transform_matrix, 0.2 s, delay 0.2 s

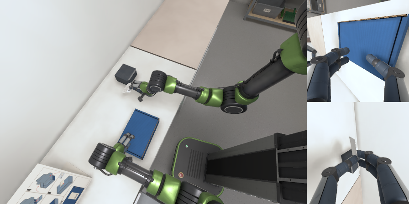R 618 -230 192, 86 -16 -49, 48 -8 87, 0, tips 0 -7 144, 12 5 146, -12 6 146. L 542 57 140, -16 -67 -72, 13 71 -69, 37, tips 0 27 145, 12 -27 147, -12 -27 146. Base. Camera 355 138 903, 16 -39 -91, -96 -29 -4
right matrix: 0.177 0.479 0.860 0.618 0.984 -0.081 -0.158 -0.230 -0.006 0.874 -0.486 0.192; gripper: 0.000; thumb: 0.000 -0.007 0.144; index: 0.012 0.005 0.146; middle: -0.012 0.006 0.146
left matrix: -0.979 0.129 -0.159 0.542 0.203 0.711 -0.673 0.057 0.027 -0.691 -0.722 0.140; gripper: 0.037; thumb: 0.000 0.027 0.145; index: 0.012 -0.027 0.147; middle: -0.012 -0.027 0.146
base: 0.000 0.000 0.000

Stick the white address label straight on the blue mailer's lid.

right matrix: 0.156 0.495 0.855 0.565 0.988 -0.072 -0.138 -0.128 -0.007 0.866 -0.500 0.187; thumb: 0.000 -0.001 0.142; index: 0.012 -0.003 0.143; middle: -0.012 0.000 0.143
left matrix: -0.979 0.129 -0.159 0.542 0.203 0.711 -0.673 0.057 0.026 -0.691 -0.722 0.140
